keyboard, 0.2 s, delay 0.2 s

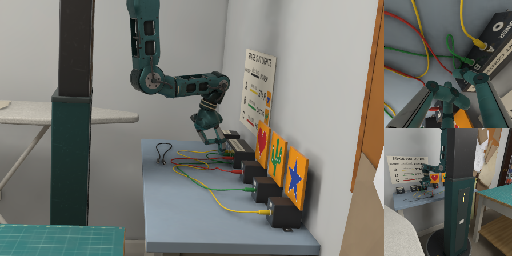R 122 437 1691, 37 93 2, 93 -37 6, 29, tips 0 30 106, 17 10 152, -17 10 152. Base. Camera 491, 2 21 98, 100 -7 0

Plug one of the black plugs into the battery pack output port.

> a33 s6 k1 e12 l3 x1
